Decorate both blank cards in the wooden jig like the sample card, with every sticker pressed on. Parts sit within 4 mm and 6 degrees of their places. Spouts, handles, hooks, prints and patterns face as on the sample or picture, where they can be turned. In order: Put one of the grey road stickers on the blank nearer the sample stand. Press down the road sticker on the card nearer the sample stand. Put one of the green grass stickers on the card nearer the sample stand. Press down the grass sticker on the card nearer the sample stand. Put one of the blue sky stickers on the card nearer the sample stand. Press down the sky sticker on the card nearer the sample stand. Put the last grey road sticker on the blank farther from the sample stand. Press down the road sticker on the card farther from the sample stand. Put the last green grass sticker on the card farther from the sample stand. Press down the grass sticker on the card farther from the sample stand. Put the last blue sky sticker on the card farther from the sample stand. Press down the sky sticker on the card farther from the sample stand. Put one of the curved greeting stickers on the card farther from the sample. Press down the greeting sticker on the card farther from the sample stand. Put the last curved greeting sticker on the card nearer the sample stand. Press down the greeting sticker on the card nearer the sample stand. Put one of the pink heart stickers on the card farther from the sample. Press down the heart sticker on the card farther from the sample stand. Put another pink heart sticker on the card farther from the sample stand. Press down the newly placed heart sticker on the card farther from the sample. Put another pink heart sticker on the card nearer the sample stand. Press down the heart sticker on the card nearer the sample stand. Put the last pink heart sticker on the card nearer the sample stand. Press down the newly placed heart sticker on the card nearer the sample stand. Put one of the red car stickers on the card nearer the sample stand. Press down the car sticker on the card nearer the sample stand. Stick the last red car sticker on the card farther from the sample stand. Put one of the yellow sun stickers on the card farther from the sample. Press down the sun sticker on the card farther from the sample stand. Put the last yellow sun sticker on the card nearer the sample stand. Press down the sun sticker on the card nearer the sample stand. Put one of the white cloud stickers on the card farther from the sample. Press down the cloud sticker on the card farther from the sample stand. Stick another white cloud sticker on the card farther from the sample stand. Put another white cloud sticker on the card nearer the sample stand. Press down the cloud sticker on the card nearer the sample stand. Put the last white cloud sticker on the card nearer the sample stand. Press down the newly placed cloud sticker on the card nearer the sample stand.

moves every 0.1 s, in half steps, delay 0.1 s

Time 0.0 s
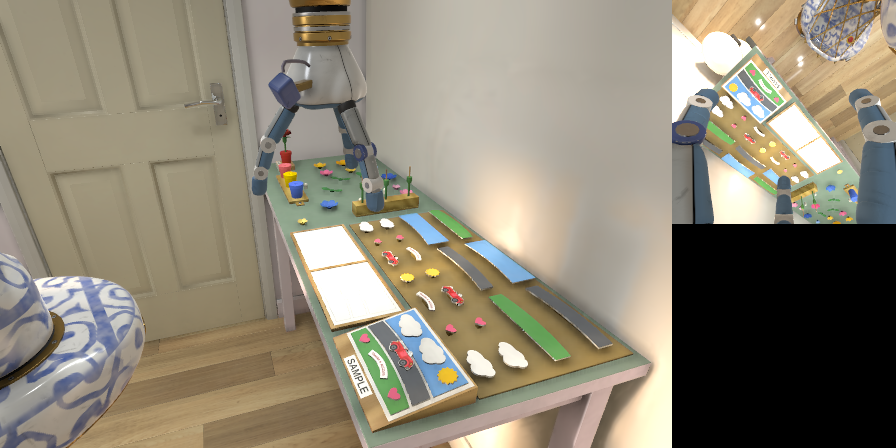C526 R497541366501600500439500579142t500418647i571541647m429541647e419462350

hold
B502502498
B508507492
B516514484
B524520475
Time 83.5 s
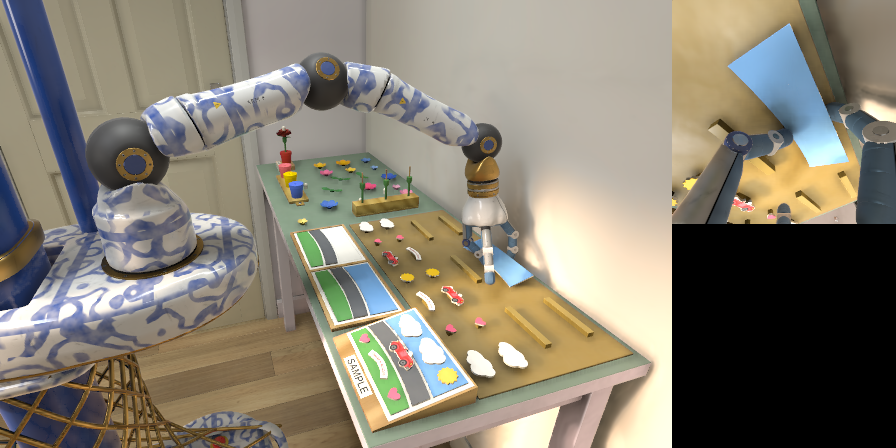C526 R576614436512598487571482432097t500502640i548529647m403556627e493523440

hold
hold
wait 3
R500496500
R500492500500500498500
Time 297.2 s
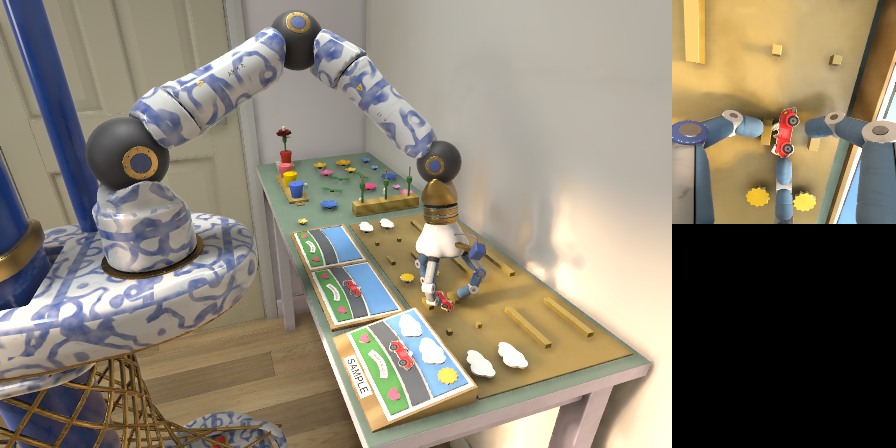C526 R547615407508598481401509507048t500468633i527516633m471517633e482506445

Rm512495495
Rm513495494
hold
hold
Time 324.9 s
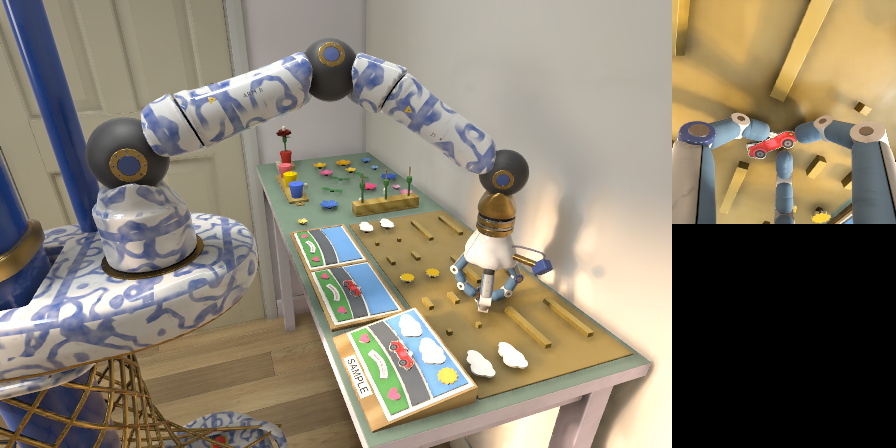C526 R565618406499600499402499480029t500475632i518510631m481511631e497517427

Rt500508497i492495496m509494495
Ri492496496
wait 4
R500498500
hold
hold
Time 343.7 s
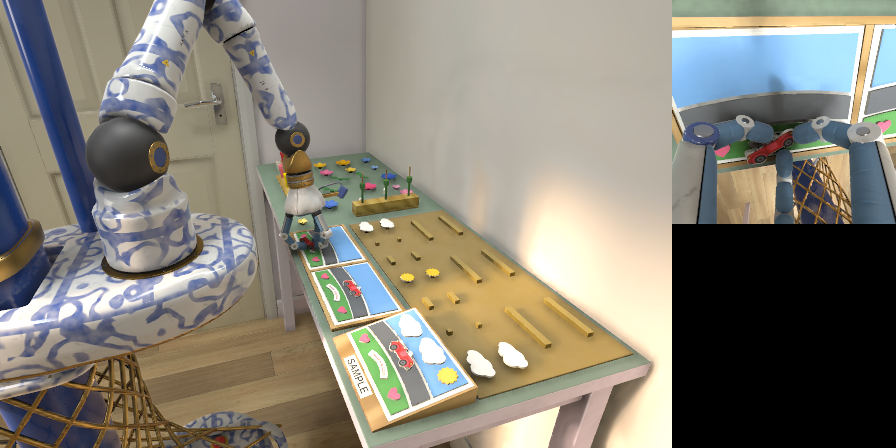C526 R483615457513598488472492404024t500480631i516509631m483511631e438482456

Ri499499500m501499499
Rm501499500
R500498500i500500501
Rm500500501
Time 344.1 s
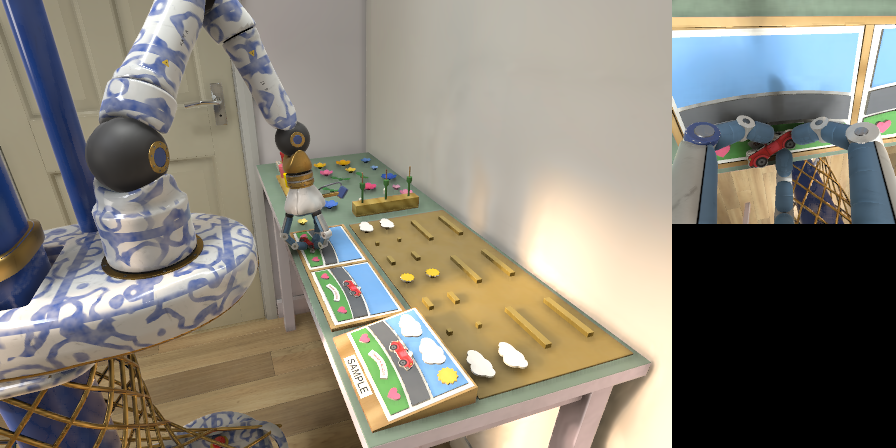C526 R483615457513598488472492404022t500480632i515509631m483510631e438482456

R500496500t500500501
R500496500
R500494500
R500494500t500501500
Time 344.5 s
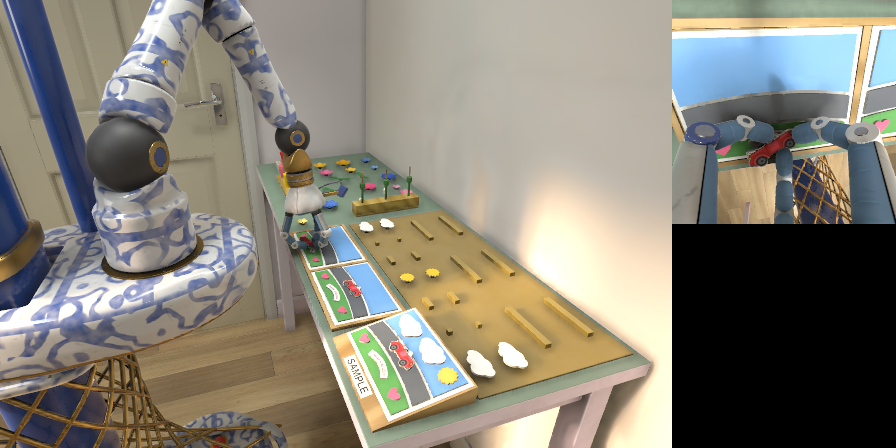C526 R483614457513598488472492404023t500480632i516509632m483510632e438481456

hold
R500498500
hold
hold
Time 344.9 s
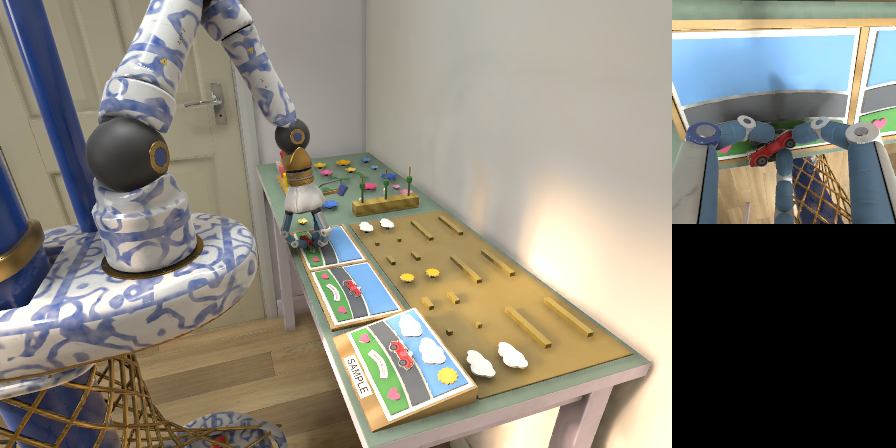C526 R483614457513598488472492404022t500480632i516509632m483510632e437481455

R508498501498514500500
R516498502496528499500
R524498502494534499500
R528500502494534499500
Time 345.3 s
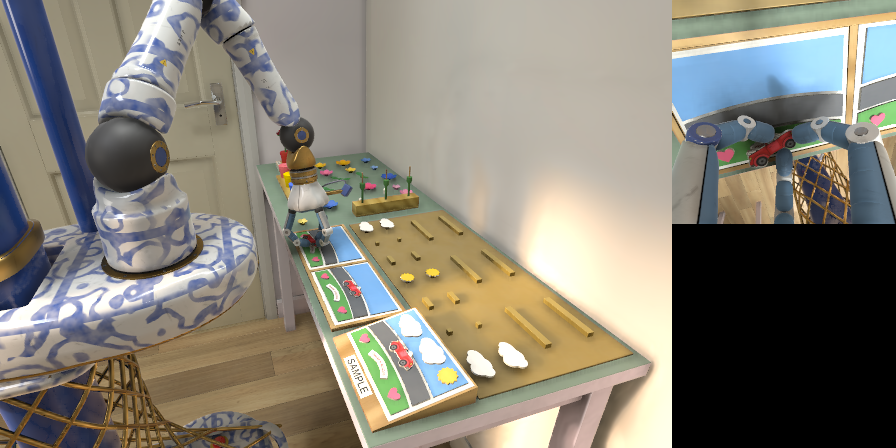C526 R485613457511598485460490409022t500480632i516509632m483510632e436482457

R530500502494534499500
R528502504496532499500
R522504503496528497500
R516506502496524497500
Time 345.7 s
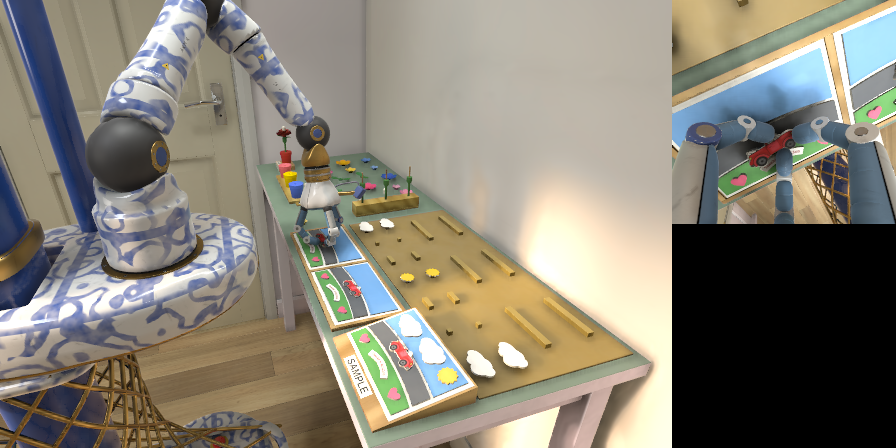C526 R491614458507598479440487421022t500480632i516509632m483510632e437488463

R508504501498514500500
R502502498500506500500
hold
hold
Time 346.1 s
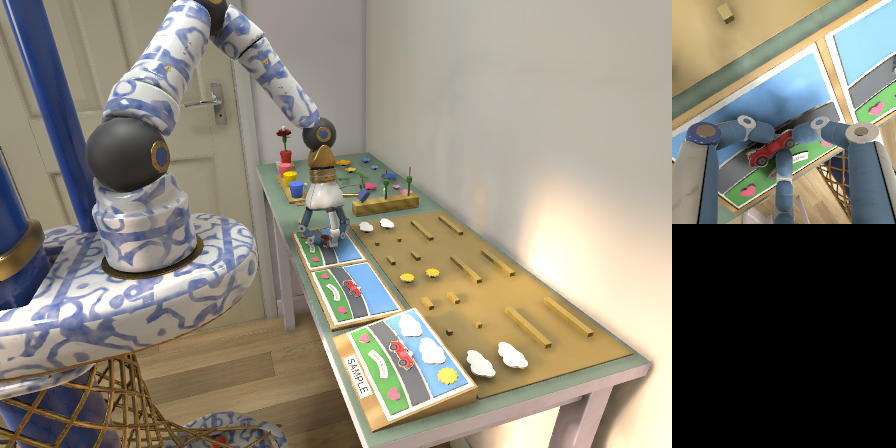C526 R493614457505597477433487427022t500480632i516509632m483510632e437491465

R500500502500496500500
R500502502500494500500
hold
R500504500
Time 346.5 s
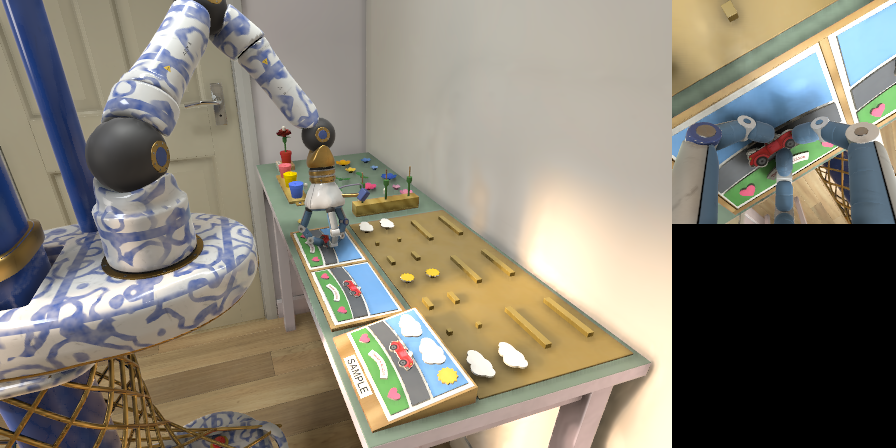C526 R492615458506597477434487426022t500480632i516509632m483510632e437491465

hold
hold
hold
Rt500499500i501501501
Rt500497500i503502501m497501500
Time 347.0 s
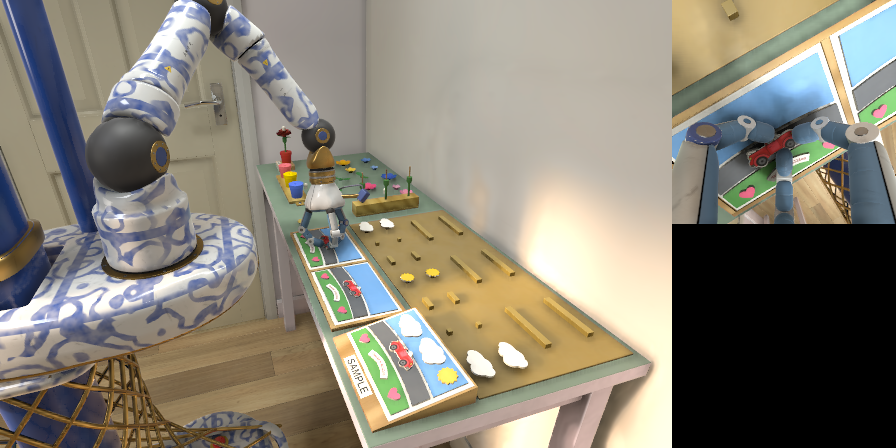C526 R493615458506597477434487426022t500480632i516509632m483510632e437492465

Rt500494501i506504501m495503501
Rt500494500i506504500m494503500
Rm496502500
hold
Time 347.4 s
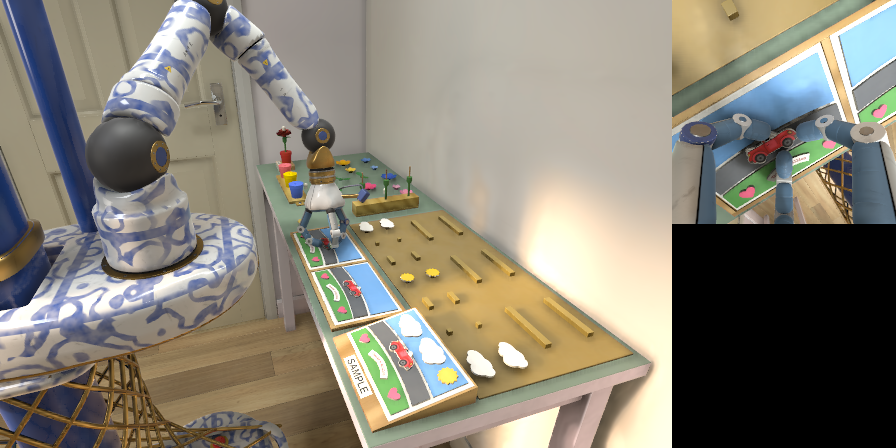C526 R493615458506597477434487426033t500475633i520512633m479512633e437492465

hold
Ri501500500
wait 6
R500492500
R500486498
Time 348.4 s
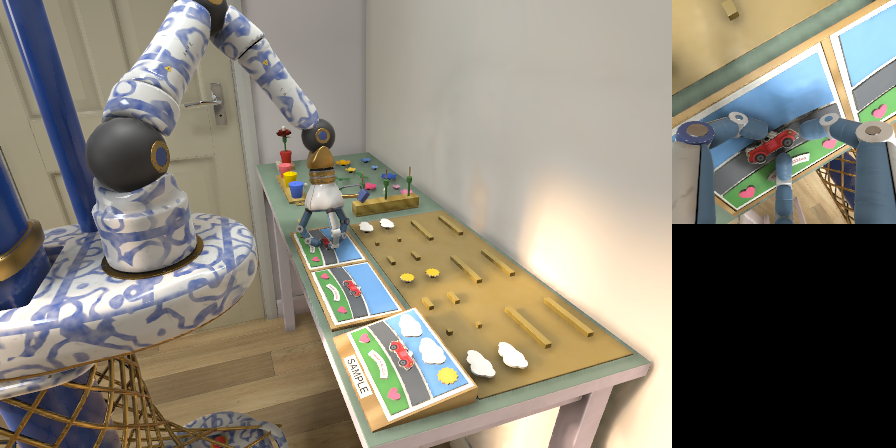C526 R493615458506597477434487426037t500473633i523513632m477513633e437492465

R500486498
R498490498500500502500
R488492496501502510500
R475492490503504519500
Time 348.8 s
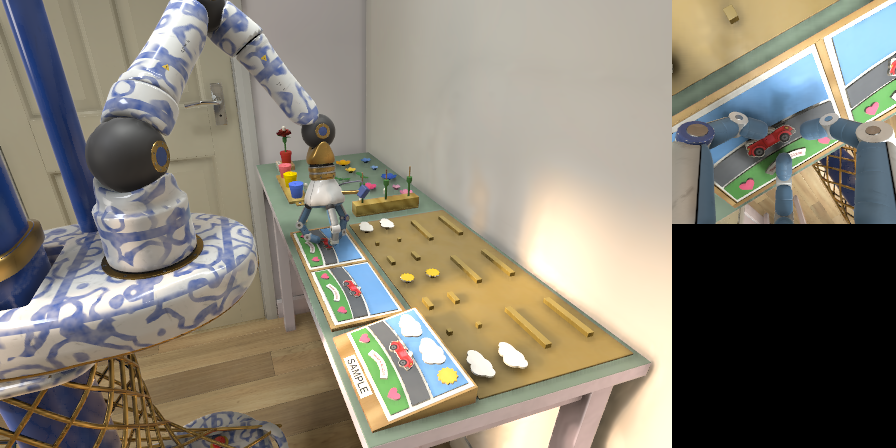C526 R492613457505597477435486426037t500473633i523513632m477513633e437490464

R470494487505504523500
R471498488505504523500
R481504493502504516500
R492508497
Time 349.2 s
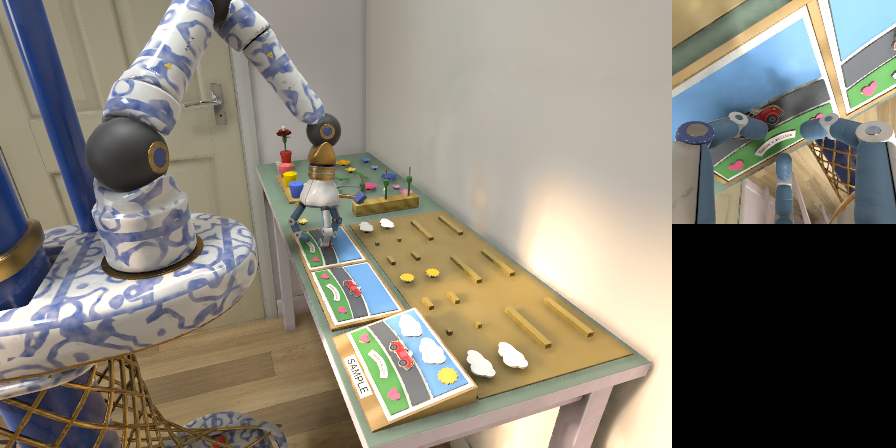C526 R486612455490597480435478427037t500473633i523513632m477513633e441487461

R498514500
R500516500
hold
R500506498
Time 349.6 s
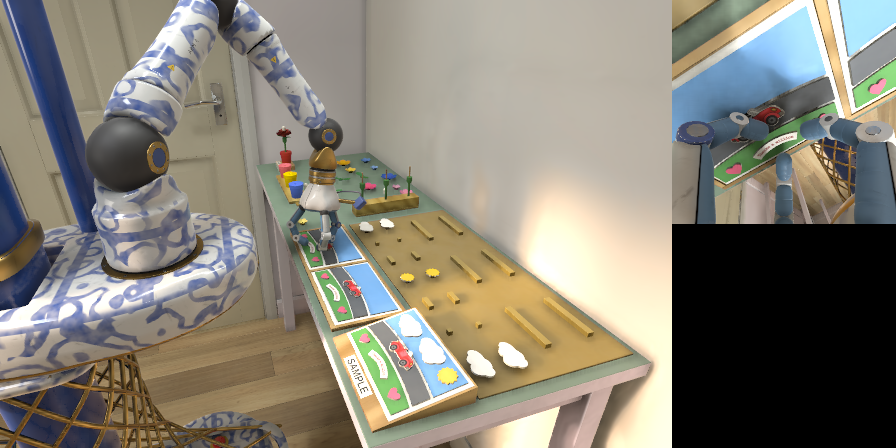C526 R485614455488597480435477427036t500474631i523513632m477513633e443489461

hold
Rt500499502
R500500498t500498502
R501484496500498500500t500497502
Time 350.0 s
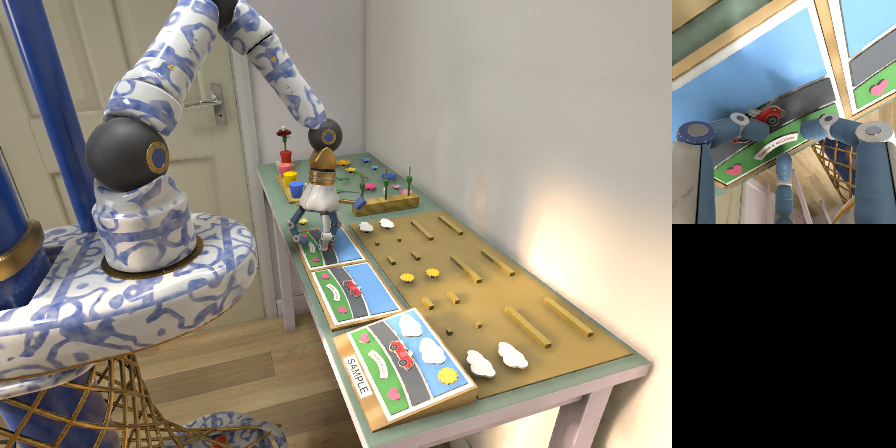C526 R486614455488597481435478427036t500475632i523513632m477513633e444489461

R509468493t500497502
R539468480503496496500t500499500
R570478466503494494500
R588490454503494494500t500501499
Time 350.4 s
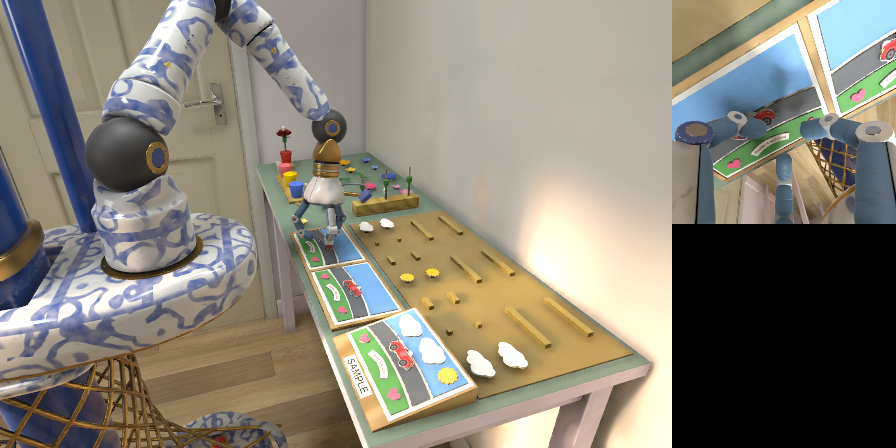C526 R491609452491598482436480426038t500472633i523513632m477513633e444486458

R594496451503494494500
R594500451505494495500
R594500451505494495500
R594498451503494492500
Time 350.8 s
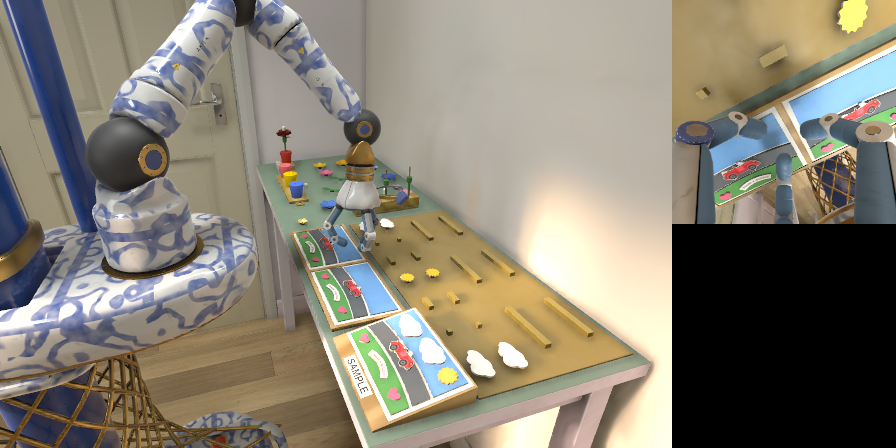C526 R510608443494599484439484422038t500473633i523513632m477513633e456488454

R592500451503494492500
R592500453505494493500
R592500453505494493500
R592504453505494493500
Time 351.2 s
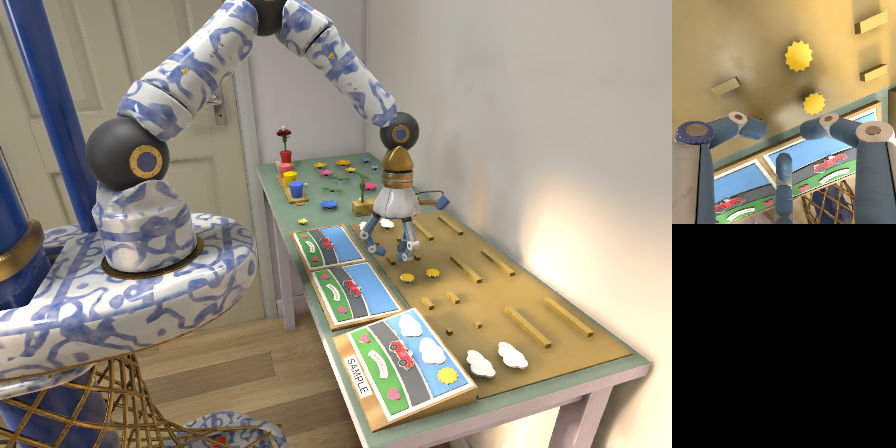C526 R530608432499599487442489419038t500473633i523513632m477513633e468492448

R585508456503494492500
R563518467503494492500
R537526481505494493500
R517520492
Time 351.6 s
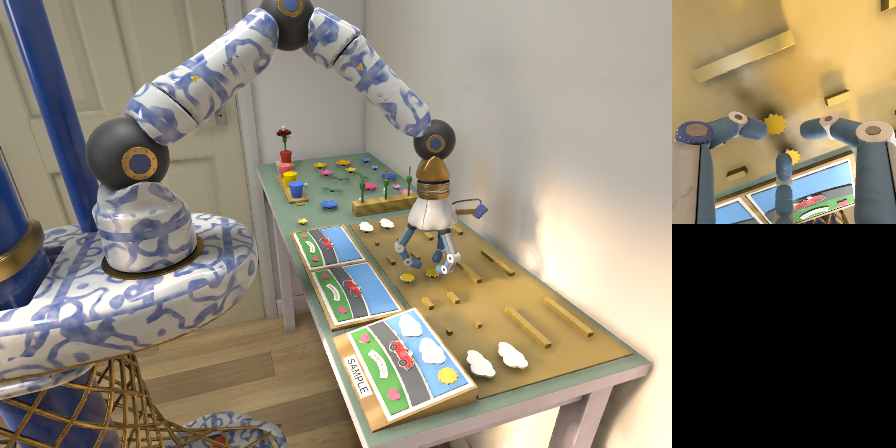C526 R546611424504599489445493417038t500473633i523513632m477513633e479498441

hold
hold
R498498500
hold
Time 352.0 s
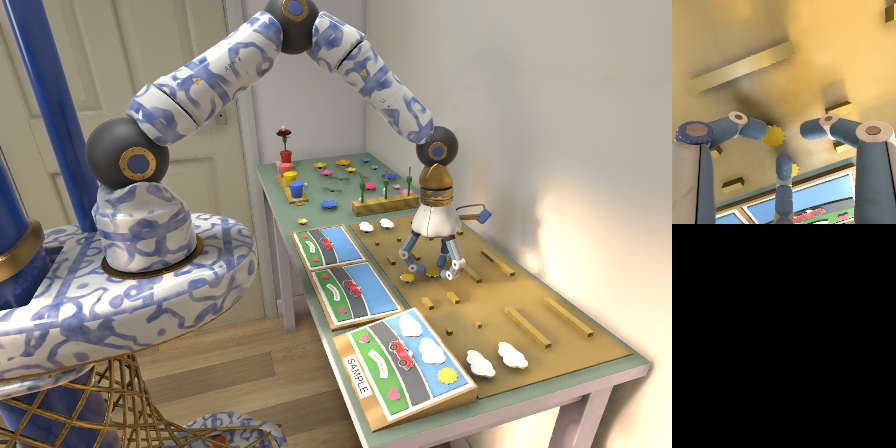C526 R547613424505599491446495416038t500473633i523513632m477513633e482499440

R498506500
R498512500498500500500
R498512500
R500508500
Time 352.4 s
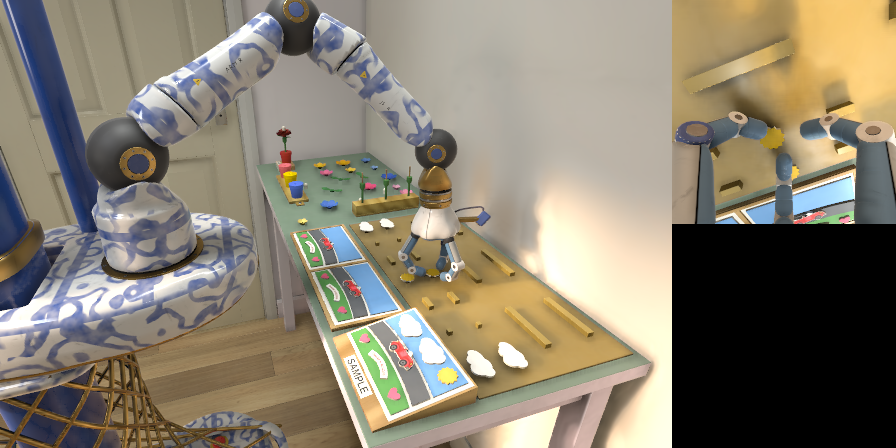C526 R547614424506599490446495416038t500473633i523513632m477513633e482500440

R500506500
R500502500
hold
hold
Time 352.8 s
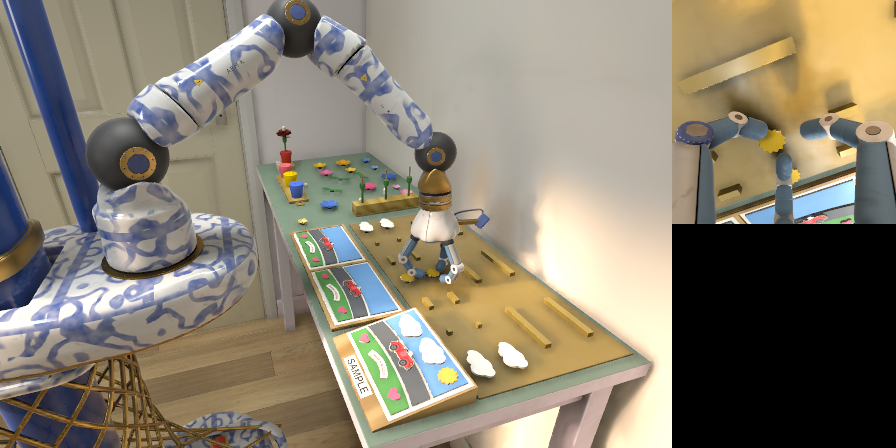C526 R547615424506599490446495416038t500473633i523513632m477513633e482500441

hold
R502500500i498499500m502499500
R502500500502502500500t500502499i498499499m502499499
Rt500504499i496497498m505497498
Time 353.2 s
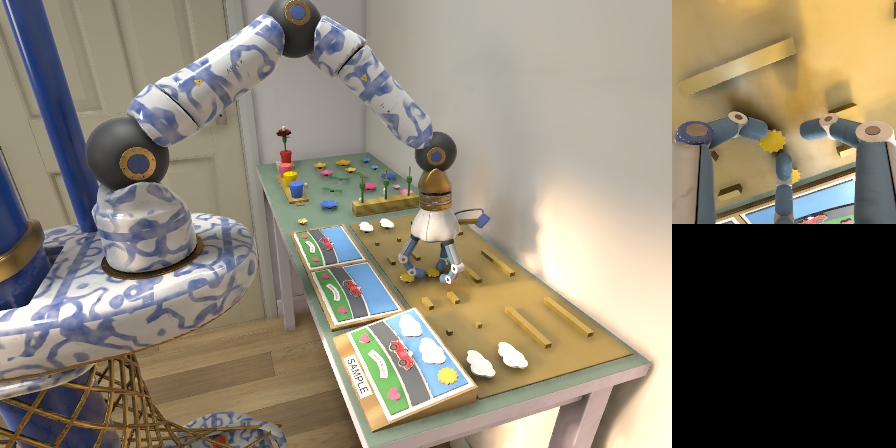C526 R547615424506599490446495416037t500473633i522513632m478513632e482501441

Rt500504499i496498498
R500500500t500500501i500500501m500500501
Rt500501500i499500500m501499500
Rt500501499i498499499m502499499
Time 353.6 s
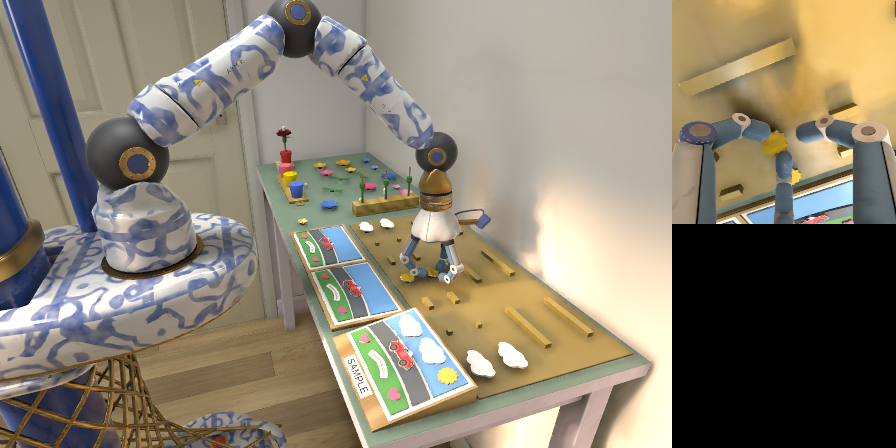C526 R547615424505599491445495417030t500475632i520511631m481511632e482501440

Rt500502499i498499499
Ri498499500m502499500
Rm501499500
Rt500501500
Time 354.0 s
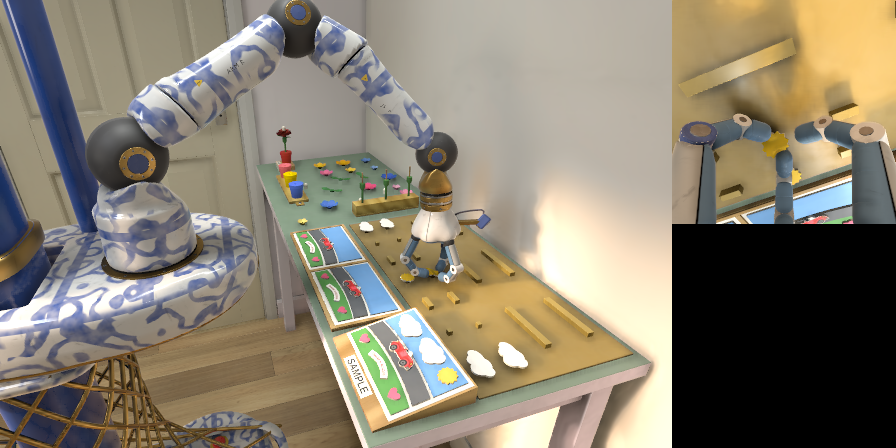C526 R547615424505599491445495417027t500477631i518510631m482511631e482501440

Rt500502500i499499500m501499500
hold
R500498500
R500496500i500500501
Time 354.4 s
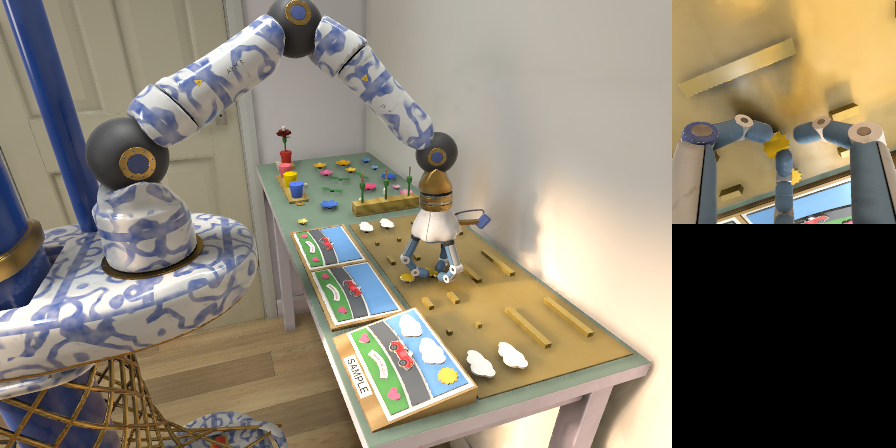C526 R547615424505599491445495417024t500478631i517510631m483510631e482501440

R500492500t500500501
R500490500
R500486500
R500484500m500500501
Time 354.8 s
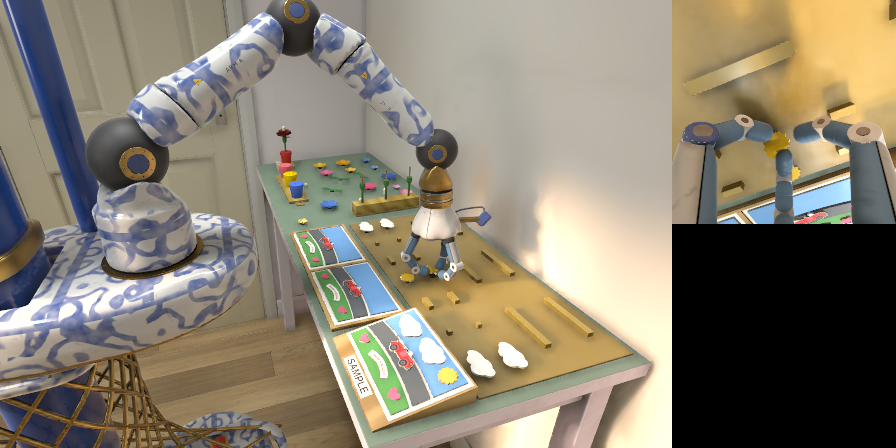C526 R547614424506599491445495417025t500478632i517510632m483510631e482500440

R500488500
hold
hold
hold
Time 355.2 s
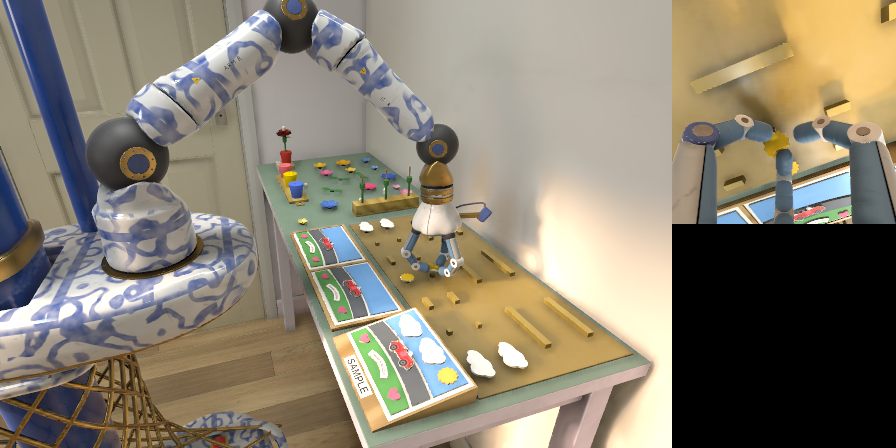C526 R547612424505599491445495417025t500478632i517510632m483510633e481499440

R492490503
R480480509
R463480519
R450488527
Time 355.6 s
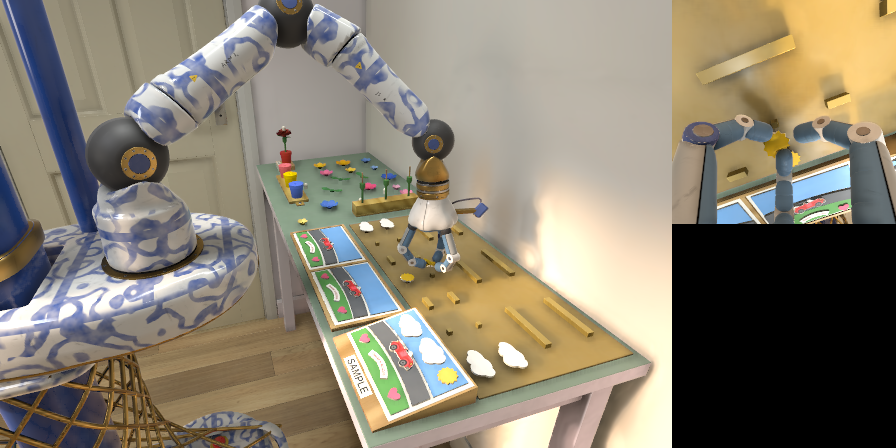C526 R545609425506599491445496417025t500478632i517510632m483510633e479497440

R443494532
R441496532
R439500531
R439500531
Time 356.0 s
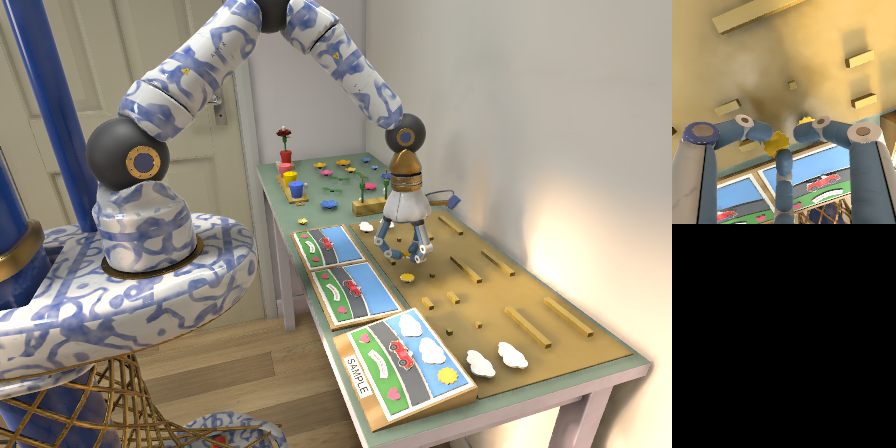C526 R533608432506599491445496417025t500478632i517510632m483510633e471491444

R439500531
R439500531500502502500
R440500534
R438500533
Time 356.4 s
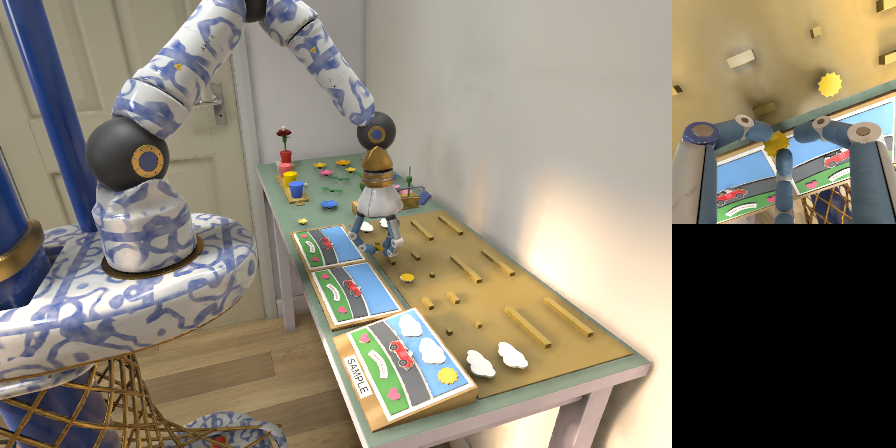C526 R520608439506599491444495417025t500478632i517510632m483510633e463486447

R441504532
R445510528
R461520520
R478524511
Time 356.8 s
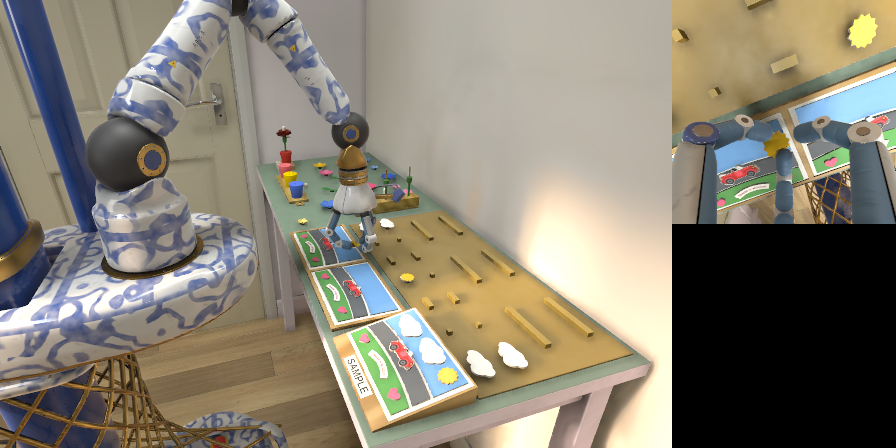C526 R508610445505599491444495417025t500478632i517510632m483510633e455484450

R491518505
hold
hold
hold
R500506500498500500500
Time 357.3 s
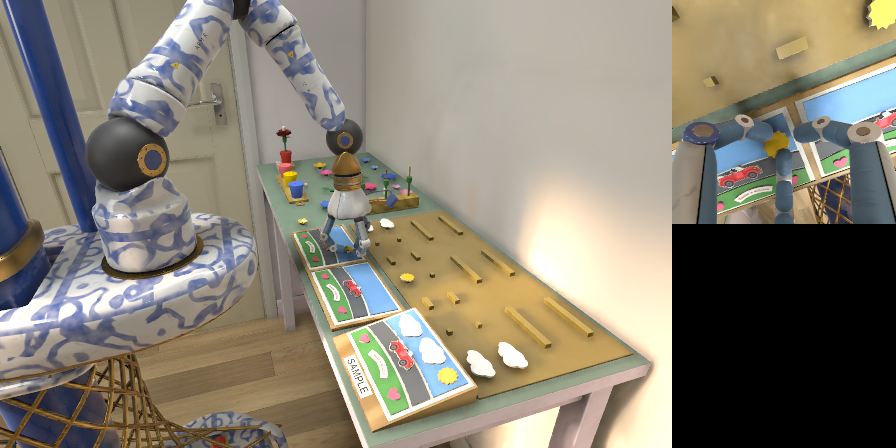C526 R506613446505599491444495417025t500478632i517510632m483510633e455485452

R500512500
R502512500
R502508500
hold
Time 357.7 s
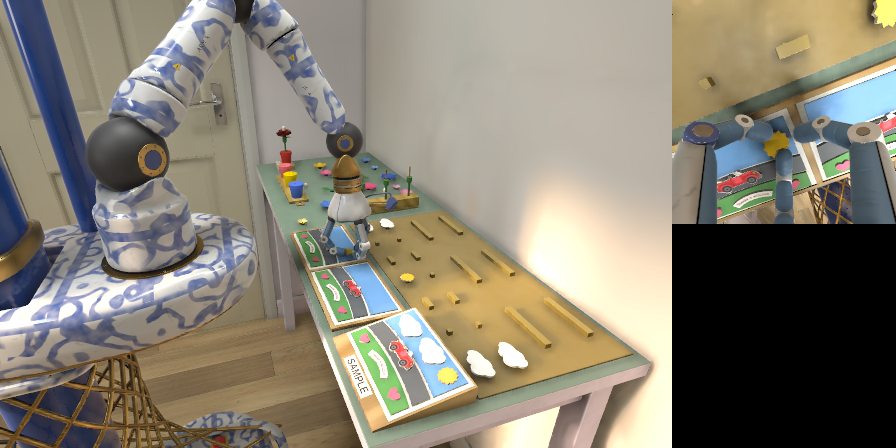C526 R506615446505599490444494417025t500478632i517510632m483510633e456486453

hold
R500500500
hold
Ri501500501
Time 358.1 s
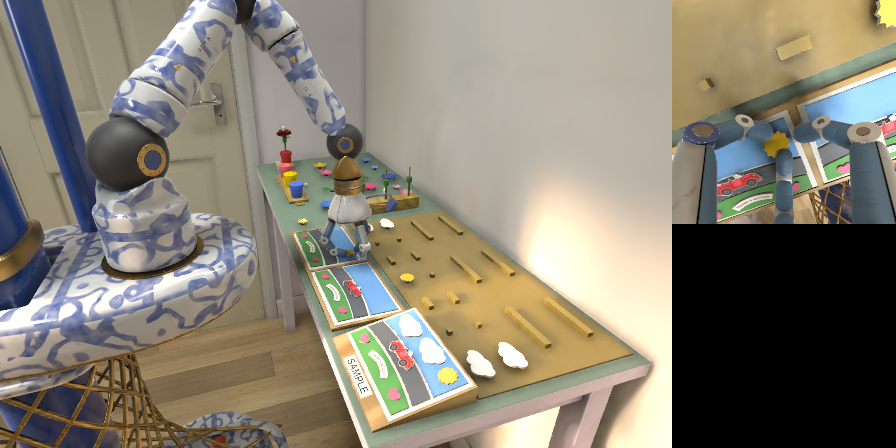C526 R506615446505599490444494417025t500478632i517510632m483510633e456487453

Rt500499500i502501501m499501500
Rt500496500i505503500m496502500
Rt500495500i506504500m494503500
Rt500495500
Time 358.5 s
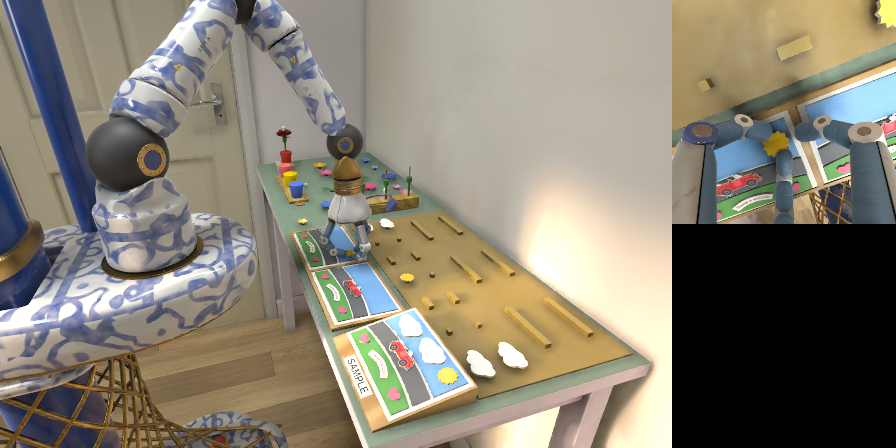C526 R506615446505599490444494417028t500477633i519511633m482511633e456487453

hold
R500500500t500497500
Rt500499500
hold
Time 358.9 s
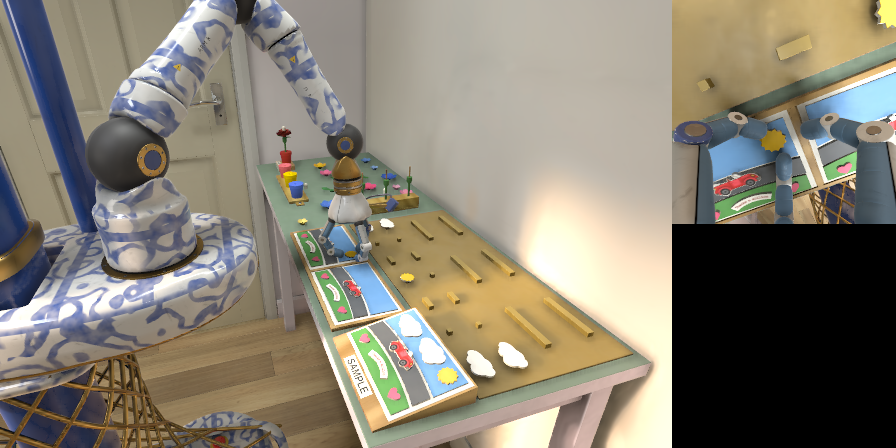C526 R506615446505599490444495417038t500472632i523514633m477513633e456487453

Rt500501500
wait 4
R500492500
R500486500
R500486500
R498490498
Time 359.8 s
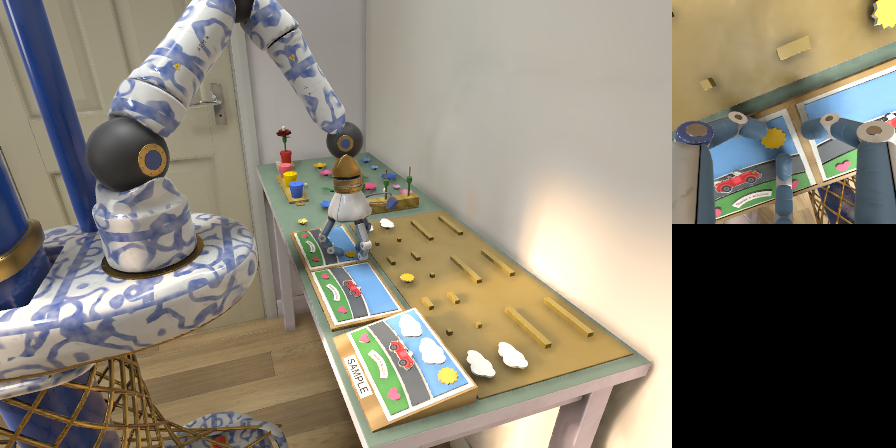C526 R506614446505599490444495417038t500473632i524514633m477513633e455486453

R491492493495502503500
R484492487489502508500
R478494485486502510500
R480498485487502508500
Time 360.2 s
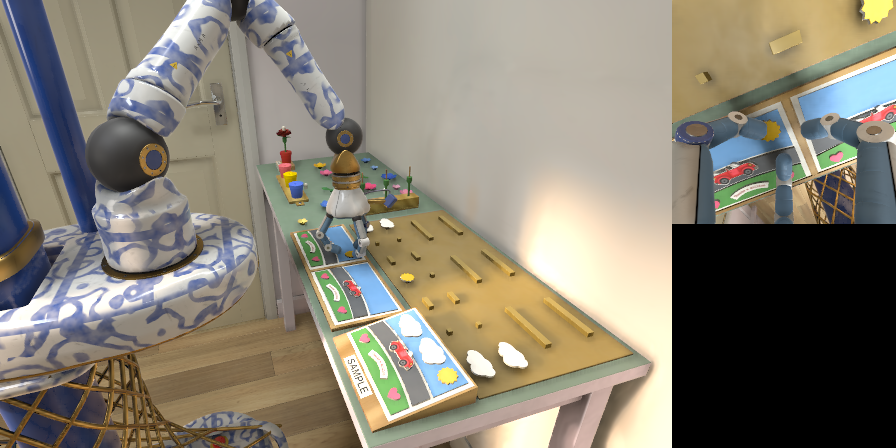C526 R504612445502599486444490418038t500473632i524514633m477513633e453486454

R488504488491502505500
R495510495
R500514500
R500514500
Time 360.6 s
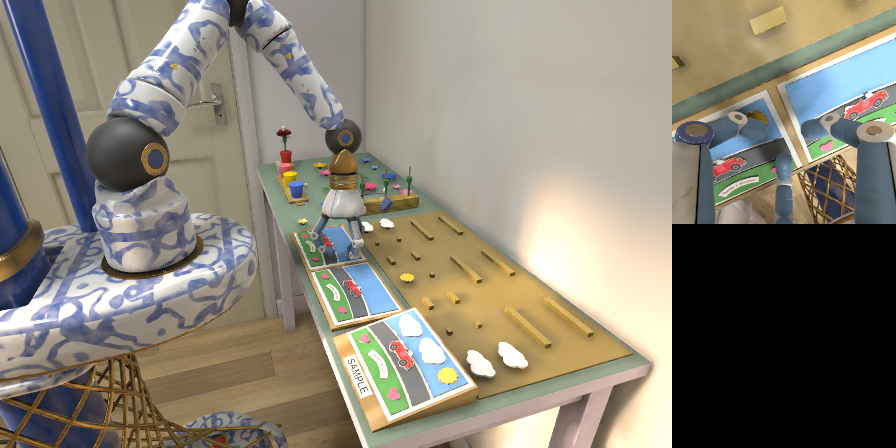C526 R501613442498598480443483419038t500473632i524514633m477513633e452488456

R500510500
hold
hold
R500504498t500499502
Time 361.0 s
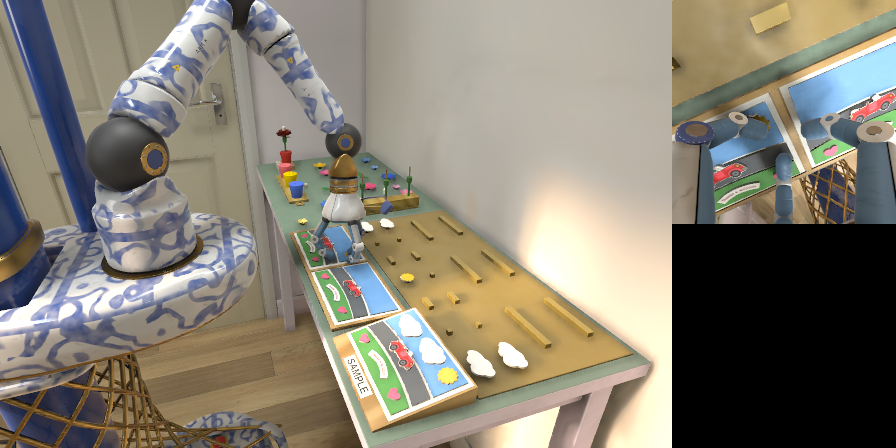C526 R501615442499598481443483419038t500473631i524514633m477513633e453489457

R500506498
R498506498
R498506498
Rt500498503
Rt500497503
R498504498t500495503i501501500m498501500
R498496498
R500488498498502502500t500495503
R509476495502514500500t500496503
